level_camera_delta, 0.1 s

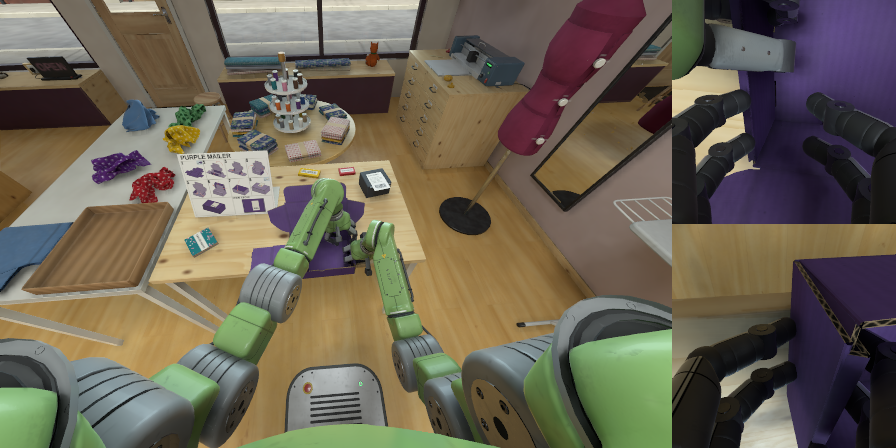R 72 753 422, -21 94 26, -97 -17 -14, 6, tips 18 2 143, 18 24 145, -18 24 145, -18 3 143. L 22 694 470, 19 98 5, -98 19 -8, 38, tips 18 23 147, 18 -31 148, -18 -30 149, -18 23 146. Base. Camera 779, 0 79 61, 100 0 0

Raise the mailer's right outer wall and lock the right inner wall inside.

R500504501499500499494t500501500i500495498m500492498r500506497 L489522496499499507479t500500499i500528495m500524492r500500500 B500500500
